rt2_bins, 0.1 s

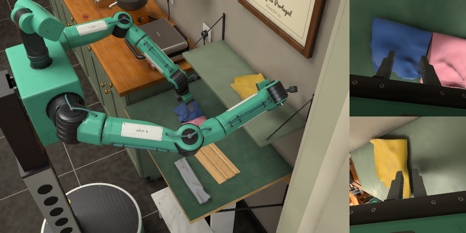R 832 -312 350, 24 65 -72, 0 -74 -67, 17. L 670 38 69, 25 0 -97, 0 -100 0, 47. Base. Camera 25 -1251 1504, 28 63 -72, 89 -45 -5

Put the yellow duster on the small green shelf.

0 127 128 133 119 129 129 211 128 128 128 128 128 128 145 128 128 128
